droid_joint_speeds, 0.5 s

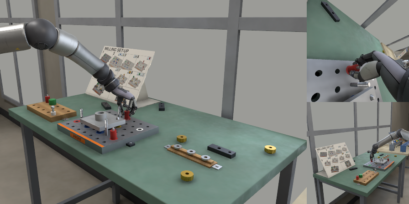R joints 118 61 29 81 67 51 -87, 528 -473 52, 0 0 -100, 51 -86 0, 15, tips 13 26 104, 20 54 105, 5 54 106, -8 36 47. Torso joints 757. Base. Camera -369 -1129 421, 83 49 -28, 51 -86 0

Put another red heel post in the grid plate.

[-0.03, -0.01, 0.00, -0.02, 0.01, -0.02, 0.00, 0.79, -0.001, -0.032, 0.009, 0.003, 0.017, 0.004, 0.001, 0.018, 0.005, 0.000, 0.000, 0.000, 0.000, 0.000, 0.000, 0.000]
